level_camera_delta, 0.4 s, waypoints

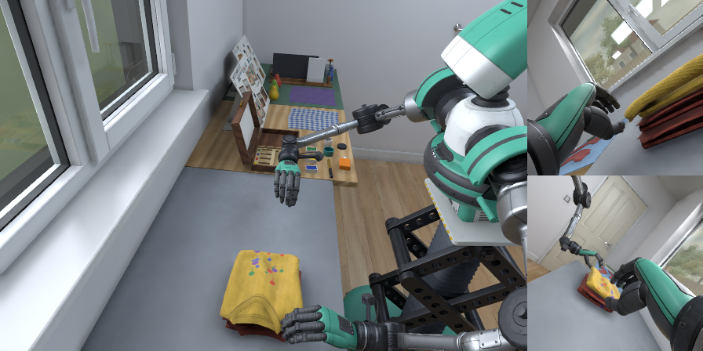R 107 644 826, -8 72 -69, 0 -70 -72, 28, tips 15 26 124, 21 68 125, 4 69 125, -13 69 121, -28 71 109. L 88 711 457, -88 47 2, 47 88 -1, 26, tips 15 -26 124, 21 -68 125, 4 -67 125, -12 -68 122, -28 -70 109. Base. Camera 783, 2 56 83, 100 -4 0

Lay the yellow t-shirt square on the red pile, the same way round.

R500499501500500500499t500499500i500501500m500501500r500502500l500501500 L527490475500500500499t500501500i500499499m500499500r500498500l500499500 B500500500
